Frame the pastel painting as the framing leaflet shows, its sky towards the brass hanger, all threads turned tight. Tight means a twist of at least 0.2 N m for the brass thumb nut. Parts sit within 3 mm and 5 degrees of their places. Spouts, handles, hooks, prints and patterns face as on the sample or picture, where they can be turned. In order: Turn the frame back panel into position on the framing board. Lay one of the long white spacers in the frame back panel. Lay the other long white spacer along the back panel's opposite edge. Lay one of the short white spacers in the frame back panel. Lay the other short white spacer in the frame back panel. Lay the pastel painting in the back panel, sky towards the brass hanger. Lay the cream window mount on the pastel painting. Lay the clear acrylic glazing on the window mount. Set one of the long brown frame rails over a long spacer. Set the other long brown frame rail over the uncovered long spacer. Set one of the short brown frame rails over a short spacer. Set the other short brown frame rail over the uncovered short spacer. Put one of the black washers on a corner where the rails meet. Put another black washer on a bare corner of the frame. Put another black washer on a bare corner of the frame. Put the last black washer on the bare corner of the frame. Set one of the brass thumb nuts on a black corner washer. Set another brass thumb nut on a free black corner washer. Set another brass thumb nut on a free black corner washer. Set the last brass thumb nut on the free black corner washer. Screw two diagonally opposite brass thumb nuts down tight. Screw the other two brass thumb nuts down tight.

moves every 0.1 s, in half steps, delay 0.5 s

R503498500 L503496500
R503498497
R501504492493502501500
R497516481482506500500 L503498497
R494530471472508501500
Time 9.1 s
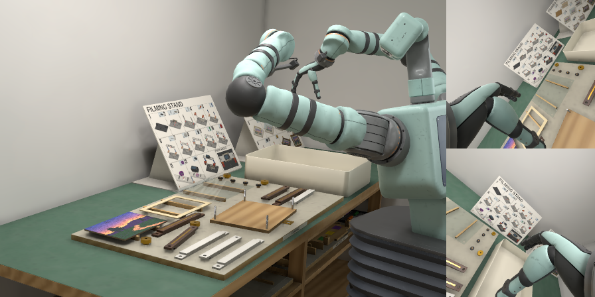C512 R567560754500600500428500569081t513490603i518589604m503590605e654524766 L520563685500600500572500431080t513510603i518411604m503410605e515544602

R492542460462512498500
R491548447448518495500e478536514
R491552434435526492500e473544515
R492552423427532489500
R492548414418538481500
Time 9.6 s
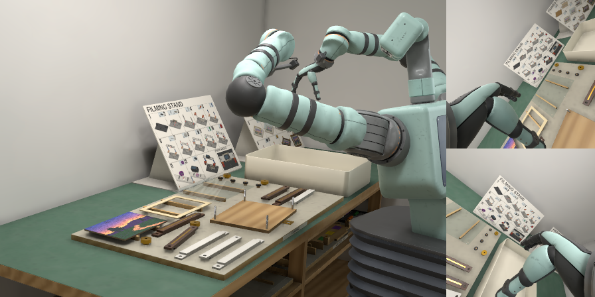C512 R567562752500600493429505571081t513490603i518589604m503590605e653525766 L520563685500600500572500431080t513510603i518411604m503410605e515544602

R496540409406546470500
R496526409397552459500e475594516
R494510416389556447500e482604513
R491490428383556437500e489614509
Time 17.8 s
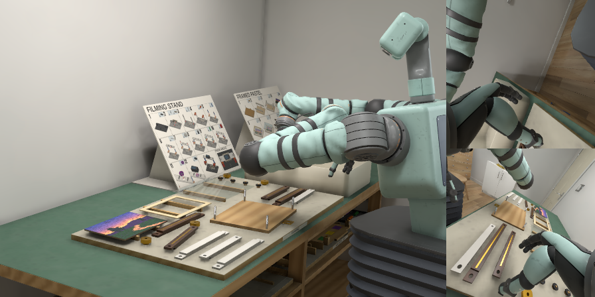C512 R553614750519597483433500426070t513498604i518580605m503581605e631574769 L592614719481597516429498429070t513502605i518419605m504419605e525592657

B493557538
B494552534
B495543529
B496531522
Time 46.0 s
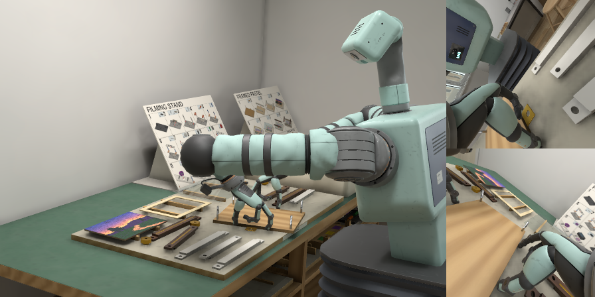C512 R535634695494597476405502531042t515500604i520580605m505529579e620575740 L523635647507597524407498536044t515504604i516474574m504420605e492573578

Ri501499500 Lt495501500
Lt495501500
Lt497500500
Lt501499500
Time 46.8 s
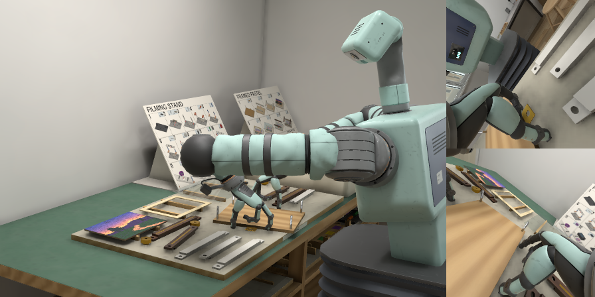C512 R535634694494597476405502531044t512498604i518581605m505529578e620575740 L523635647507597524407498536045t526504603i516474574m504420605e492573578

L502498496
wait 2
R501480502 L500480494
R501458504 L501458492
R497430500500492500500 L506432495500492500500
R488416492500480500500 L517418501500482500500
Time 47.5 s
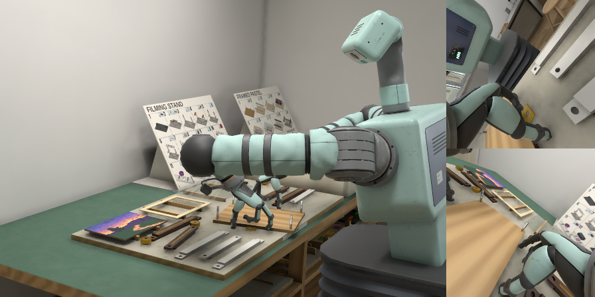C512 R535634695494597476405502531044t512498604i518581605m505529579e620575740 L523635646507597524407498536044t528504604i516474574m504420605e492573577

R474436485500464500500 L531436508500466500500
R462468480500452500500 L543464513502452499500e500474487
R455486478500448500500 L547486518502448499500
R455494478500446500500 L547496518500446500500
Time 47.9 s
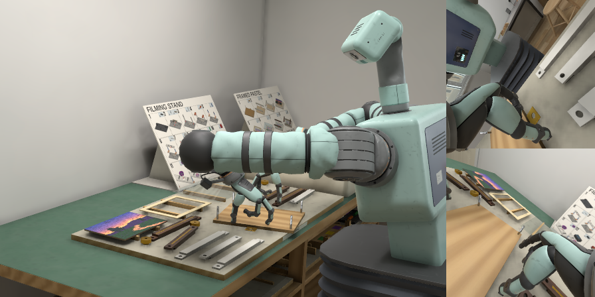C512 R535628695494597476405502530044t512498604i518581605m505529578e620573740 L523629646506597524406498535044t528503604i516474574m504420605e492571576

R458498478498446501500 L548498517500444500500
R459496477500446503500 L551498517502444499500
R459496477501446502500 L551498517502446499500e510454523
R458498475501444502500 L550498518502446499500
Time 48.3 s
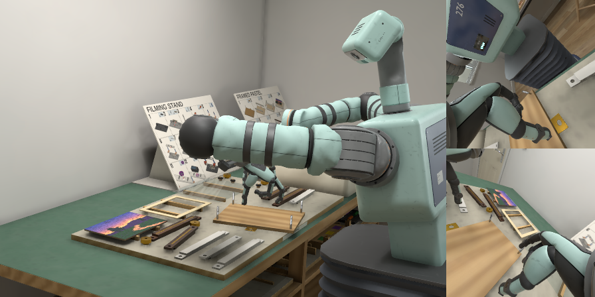C512 R529617692502597476400502501044t512498604i518581605m505529578e616566740 L530617648499597525400497507044t528503604i516474574m504420605e491562573

R458498475498444501500 L550498518502446499500
R459498477498446501500 L551498517500446500500
R459498477501446502500 L551500517500446500500
R458506475501446502500 L550506518502446499500
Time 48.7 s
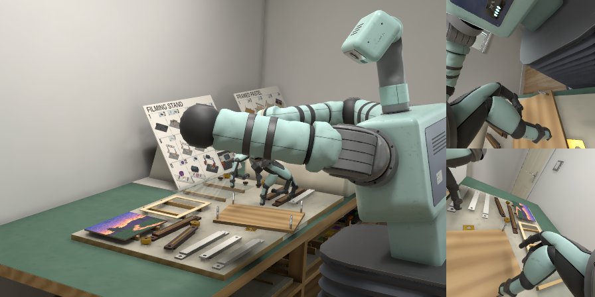C512 R519617688511597478408502461044t512498604i518581605m505529578e604570737 L540617652489597522406497465044t528503604i516474574m504420605e492557573

R459524477501450502500 L546526516503448497500
R465544480501456502500 L541544515504452499500
R478546487501472502500 L528546511503470500500
R495540494501490502500 L514538504500488500500
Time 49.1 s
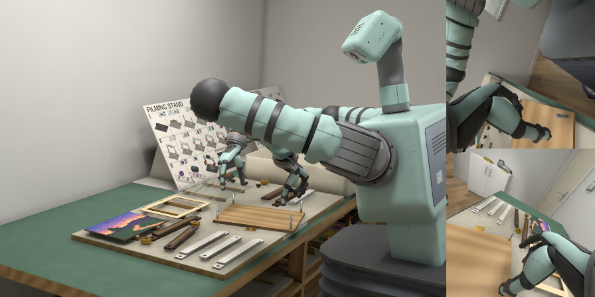C512 R510617683519597483432501427044t512498604i518581605m505529578e588575730 L551617656481597515428496431044t528503604i516474574m504420605e496544583

R502522499 L506522498500496500500
hold
L500500497
hold
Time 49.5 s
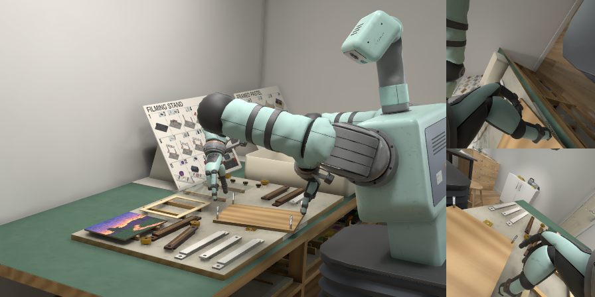C512 R501624679524597491463500407044t512498604i518581605m505529578e570580715 L560625660477597509457498410044t528503604i516474574m504420605e500554598

hold
hold
Lt486499501
hold
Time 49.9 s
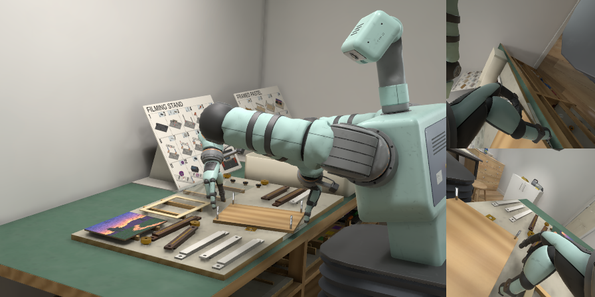C512 R501629679523597492465500406044t512498604i518581605m505529578e568583712 L561629660477597509459498409044t528503604i516474574m504420605e501560601

hold
hold
hold
hold
hold
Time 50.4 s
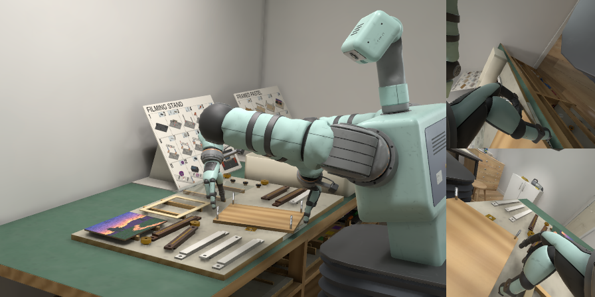C512 R501629679523597492464501407044t512498604i518581605m505529578e568583712 L560629660477597509459498409044t526503604i516474574m504420605e501560601

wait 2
R504506499500498500500 L503506503
R504516502 L501516504500498500500
R504522502 L500520503
R504520499 L500520500
R509512498 L496514501500502500500
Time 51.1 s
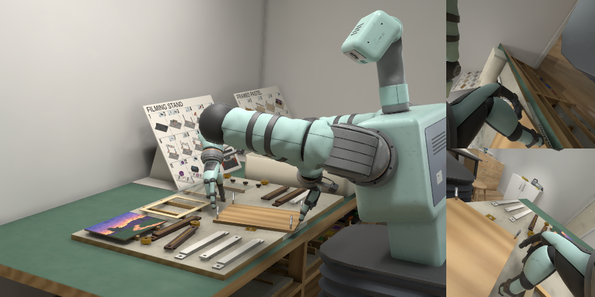C512 R501629679523597492464501407044t512498604i518581605m505529578e568582712 L560629660477597509459498409043t514503604i516474574m504420605e501560601

R515506495502502499500 L491508502
R515502495502504499500 L490502501500502500500
R512498495 L490498501t498500500
R513498494t505499500i502499500 L490498503498502501500t495500500m498500501
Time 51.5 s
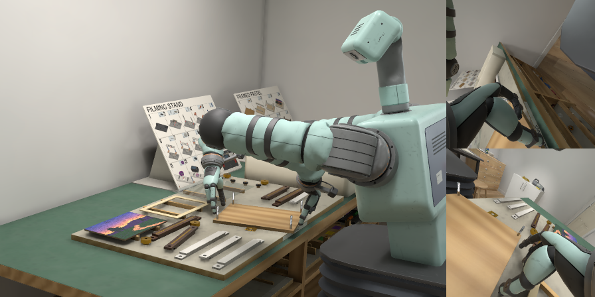C512 R501633679524597492465501406044t512498604i518581605m505529578e569584711 L560633661477597508460498408043t514503604i516474574m504420605e501563602

R513500494500502500500t510499501i505499500 L488498505t491501500m496500501
Rt516499501i508498500 Lt486501499m493501501
Ri509498501 Lt480503497m491502500
R509500495t518500500i509497501 L489500502t475504495m491504500
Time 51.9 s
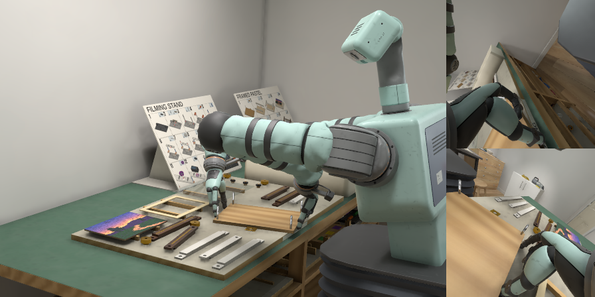C512 R503635679524597492464501407044t509498604i516581605m505529578e570586713 L559635662477597508459498409043t517502605i516474574m505419605e500565601

hold
hold
Lt496502500m500502500
Lt494501500m501503500
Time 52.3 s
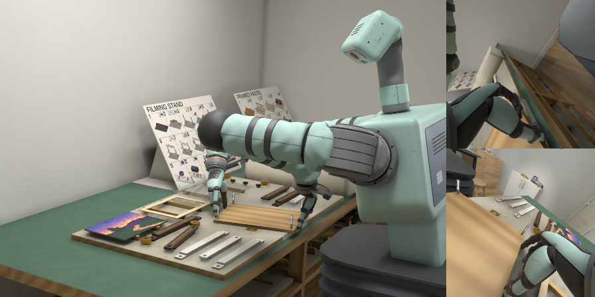C512 R504634679523597492462502407044t507498604i515581605m505529578e572586714 L558634662478597508458497410042t519500605i516474574m506418606e500564601

Lt491499500m500504500
R510498494 L489498502t484499499m496505500
R512486495 L490488501503500503500t481500498m491507500
R511476498499502498500 L489476499503504503500t478502498m491509501
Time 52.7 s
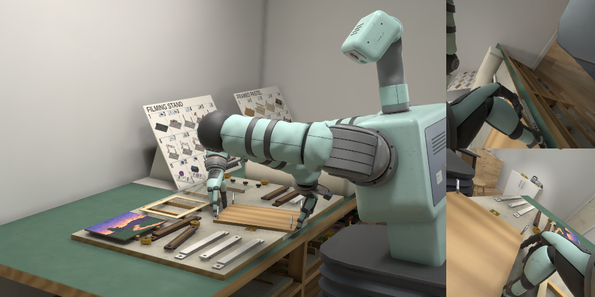C512 R503634679523597492462501408044t507498604i516581605m505529578e571586714 L559635662478597508458498409043t517501604i516474574m503418605e500564601

R515472505499512498500e515482521 L485470492503512503500
R519472513499520498500 L480470483503520503500
R521482516499524498500 L475480480501524504500
R521494516499526498500 L473490481501526504500
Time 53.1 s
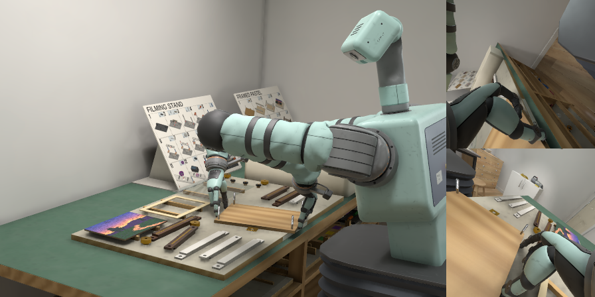C512 R504634679523597492462501407044t509498604i517581605m505529578e572586714 L558634662478597507458497409042t521500605i516474574m508417605e500564601

R523498515499524498500 L473494484503524503500
R523498512500522497500 L473496484503524503500t480499498m497500499
R523500509500522497500 L474496485501522504500t478499497m496500498
R524500506499520498500 L475496490501520504500t474499496m495500498
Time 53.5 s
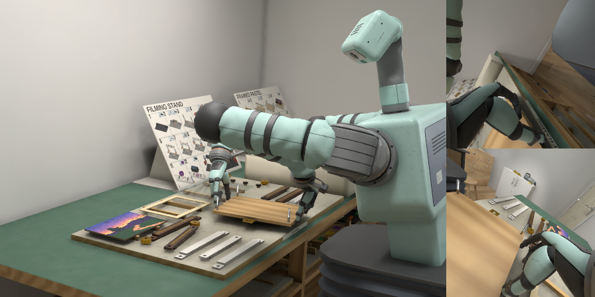C512 R504628682521597489452501412044t509498604i517582605m505529578e575582719 L558629658480597511447498415042t518502605i516474574m505419606e498558596

R522500505499518498500 L477496491503520503500t473501495m493502498
R523500502499518498500 L477498491503520503500t473503495m491504500
R521498497496516498500 L478498493501520504500t473505494m491506501
R520498496496514498500t507501501i502500500 L478496495504518505500e515452503
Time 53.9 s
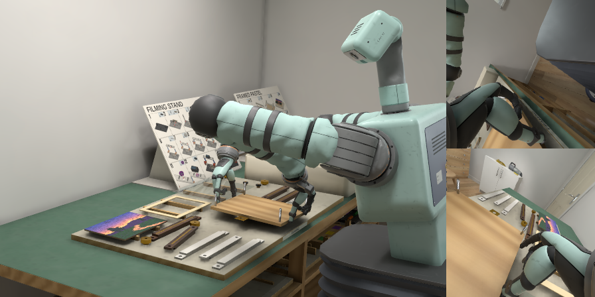C512 R507628687519597486436502423044t509498604i517581605m505529578e582582725 L554629653482597515432498427042t518501605i516474574m505418605e496554589

R520500496499512498500t512501501i504500500 L480496498503516503500e518450508
R520500493499510498500t517500501i507499501 L482496500503514503500e520452517
R519502492497510497500t520499501i509497502 L484500500503514503500
R516500491497508497500t521499500i509495502 L484498503503512503500
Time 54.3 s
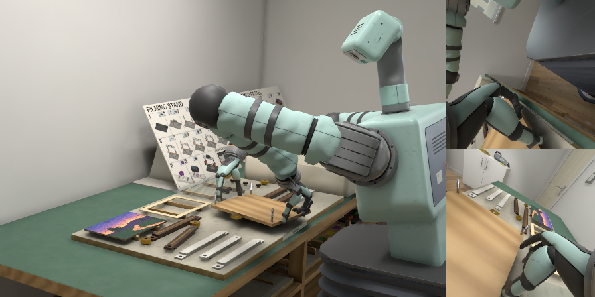C512 R510628690516597484424502435045t508498604i516581605m505529578e589581730 L552629650484597516422498438043t516502604i516474574m503418604e496548585

R515498490497506500500t523498499i509494502 L485496505504510505500
R516498489497506500500 L487498503504508505500e556438550
R517498486499506498500 L489498502501508504500e556446550
R517498486497506497500 L488498505501510504500t494494501m504496501e548460543
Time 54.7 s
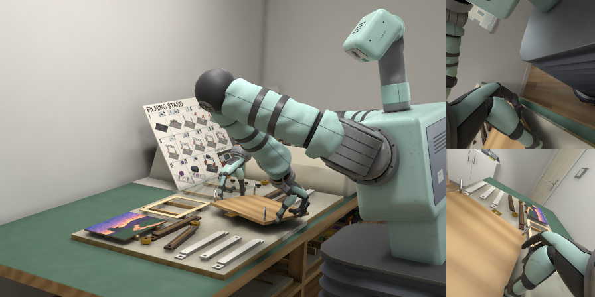C512 R512628692514597482418501443043t505500604i513583605m505529578e594580732 L549629647487597519415499447045t513505604i516474574m501421605e498539585

R515498487497508497500 L484498503503512503500t498493501m506495501e544468539
R518500490499512498500 L483498502503514503500t498494500m507494501e543472537
R520498493499516498500t505502501i502502499 L480496498501518504500t495498499m500497500
R522498495499518498500t506505502i501504498 L480496496501520504500t490499499m491502500
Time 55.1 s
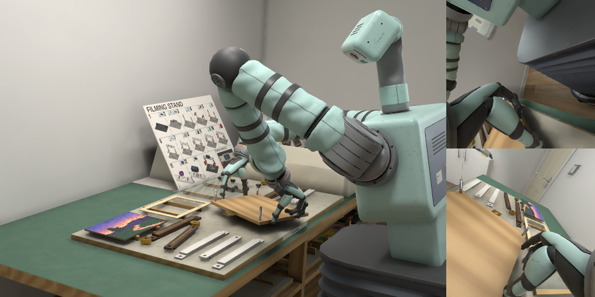C512 R513628694513597480414501449044t506499604i513582605m505529578e597579734 L547629646488597520412499453045t513505604i516474574m501421605e506528591

R521498497499520498500t507507502i501507496 L480496496503518503500t485503500m490507500
R519496497499520498500t513507502i503506497 L480496496501518502500
R517496496499518498500t517505502i505503499 L480496496501518502500t485506500
R519498494497516500500t518502501i507499502 L480496498501516502500t481508498
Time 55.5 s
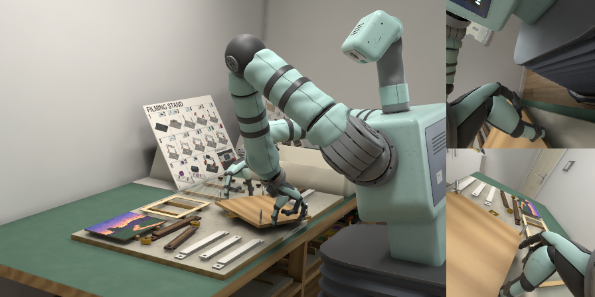C512 R516628694511597479410501456046t511495604i518578606m505529578e600578735 L545629645489597521408499461040t525498605i516474574m511415606e514521597

R520498493497518500500 L480496498501518502500t478507497e501506507
R522496492497520500500 L479496500503520503500t476507496e492510499
R522496489497520500500t510493499i502490503 L477496501503520503500t477507496e487512498
R524498488499520498500t516495498i503486503 L476496502501520502500e489512499
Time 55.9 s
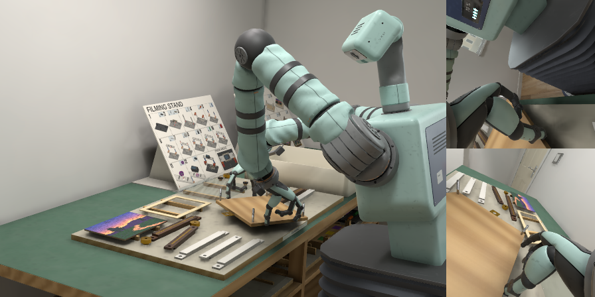C512 R519628696509597478405501469043t506502605i516585603m505529578e605576737 L541629644492597523403498475041t522500604i516474574m507417605e519518601

R524498488499520498500t521497498i504485503 L476496502501522502500e490516503
R522498486497520500500t522502499i508484502 L477496504503522503500e493512504
R521496485497518500500i508487501 L477496507504522502500e494510505
R523496483497518497500t520503500i508490500 L478496508504522502500e492514507
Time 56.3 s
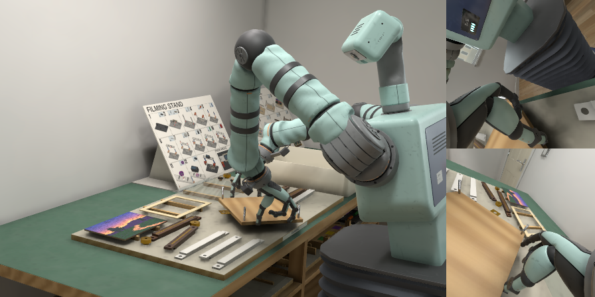C512 R523628698505597476401501483042t507503605i517586604m505529578e611574739 L537629642495597524401498488044t519504604i516474574m506421605e519519602

R523498480496520498500 L478496511503522503500e490516503
R523498480497520500500t494501501i504506499 L478496511503522503500e484522500
R523498480497516500500t486499501i508508499 L478496508504522502500e483522499
R520496480497514500500t487499501i510508499 L478496508503522500500e484522500
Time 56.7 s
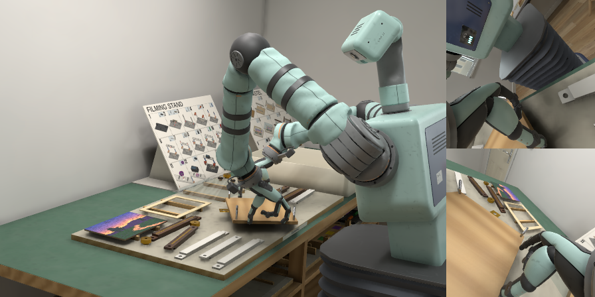C512 R527628698500597477400500500044t510497603i515578606m505529578e616572740 L533629641499597524400498504045t516506604i516474574m506421605e517520601

R513496484497508500500i510501500 L488496508503516500500t483492499e489518502
Rt499500500i510492503 Lt481489499
Ri510489503 L501496504t478490498
Ri509490503 Lt477492496
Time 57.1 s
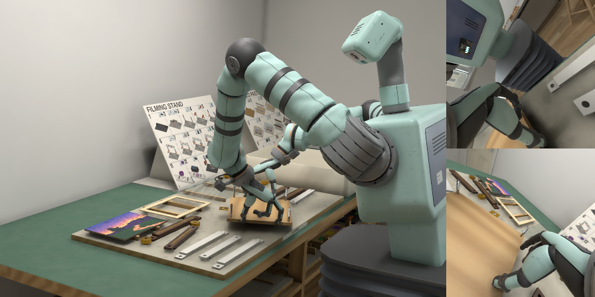C512 R532628698497597477401501517045t521498604i513582604m505529578e620571740 L528629641503597524402498519045t516505604i516474574m504420605e514523600

R500496497500500500500 L502496499500500500500t477497496
Ri509494502 Lt476504496
Ri508494502 Lt477511495
Ri508494502 Lt478518493
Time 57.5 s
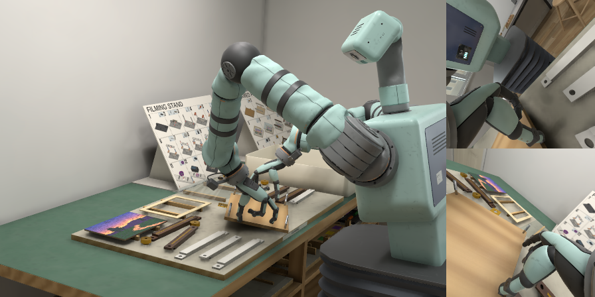C512 R534628697495597476403501525048t512498605i513589603m505529578e621572740 L525629641504597524403498526038t517498605i516474574m502421605e512525599

Ri508493502 Lt478518492
Ri509492502 Lt478518489
Lt479512490
Lt481502494
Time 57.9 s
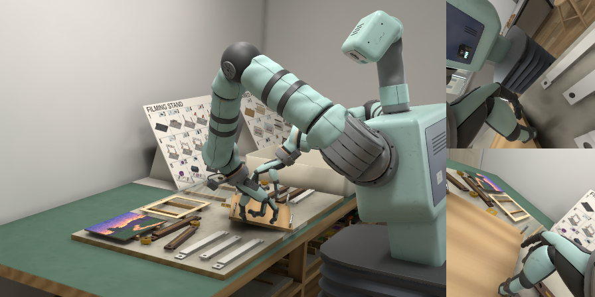C512 R533628698495597477404501527047t513498605i515586604m505529578e621572740 L526629641504597523403498525031t510492604i516474574m502421605e512525599

Lt484493498
hold
hold
hold
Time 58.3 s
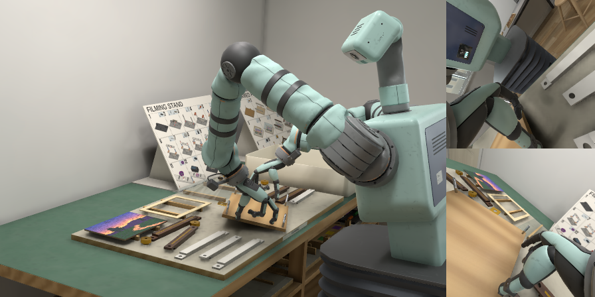C512 R533628699494597477404501528047t513498605i514586604m505529578e621571740 L525629641504597523403499524050t508511602i516474574m502421605e512525599

hold
R501498489 L503498503
R501500489499494498500 L503500503502506499500e489516499
R501504489497494497500 L501504504502504496500e483522496
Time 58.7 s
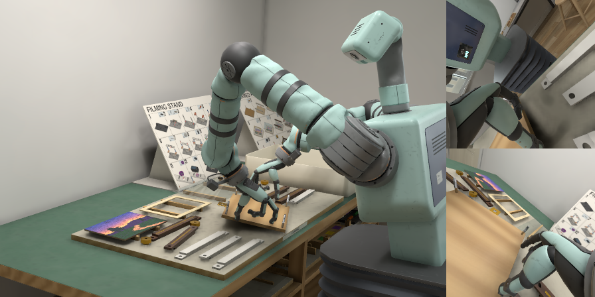C512 R534628698495597477404501527046t513498605i515584605m505529578e621571740 L525629641504597523403499524047t511507603i516474574m502421605e512525599

R500506487497496497500 L500506506502504496500e483526499
R498506489497496497500 L501506504502504496500e484526500
R499506490499494496500 L501506504500504494500e485524497
R501506489499494496500 L503506503500506494500
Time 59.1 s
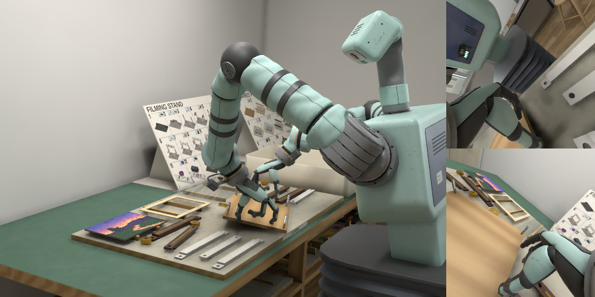C512 R534629698495597477404501527046t513498605i515584605m505529578e621572740 L526629641504597523403499524045t511506604i516474574m502421605e512525599

R500504487497496497500i508494501 L501504504502506496500
R500502487 L502502506503504497500e487522498
R501502489497494497500 L502502506503504497500e485522492
Le490518498
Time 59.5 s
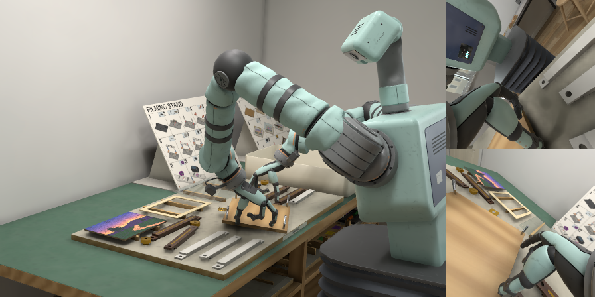C512 R533630699498597476404504527046t513498605i515584605m505529578e620572740 L525631641508597523403503524045t512506604i516474574m502421605e508529597

R500498487 L501498504
hold
L504496505
hold
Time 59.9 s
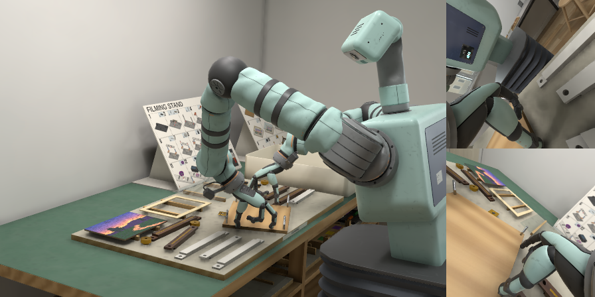C512 R534632699500597476404507527045t513498605i515582605m505529578e619573740 L525633641512597522403506524045t512506604i516474574m502421605e505533596

R500498487
hold
hold
Lt496496500
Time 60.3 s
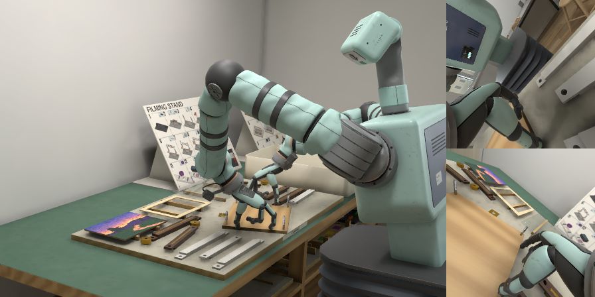C512 R534632699501597476404508527045t513498605i515582605m505529578e619573740 L525633641512597522403507524045t511506603i516474574m502421605e504535594

Lt510495501
Lt510495501
Ri506495501 Lt508494500
Lt504497499
Lt504501499
Lt503507499
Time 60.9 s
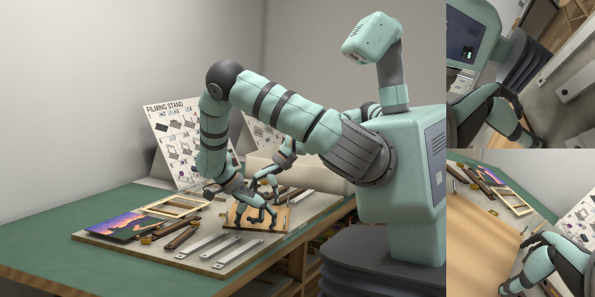C512 R533633698501597476404508527045t513498605i516582605m505529578e619573740 L525633641512597522403507524044t514505604i516474574m502421605e504535594

Ri502499500 Lt503512498
Lt503515497
Lt503515496
Lt502509497
